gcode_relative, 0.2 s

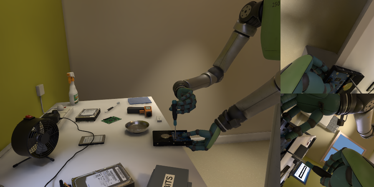R 575 -13 140, 86 50 -10, -50 87 2, 13, tips 14 30 126, 21 58 124, 4 58 124, -12 66 122, -27 70 109. L 527 -25 4, 84 -54 -6, -5 -18 98, 10, tips 16 -31 126, 22 -57 125, 5 -55 121, -12 -53 120, -28 -62 109. Camera 878 607 373, -25 -94 -24, -96 27 -4

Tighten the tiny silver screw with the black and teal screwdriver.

T1 G91 G1 X1.4 Y-1.3 Z-0.4 A0.0 B-0.1 C11.8 S0.0
T2 G91 G1 X0.0 Y0.0 Z0.0 A0.0 B0.0 C0.0 S0.0
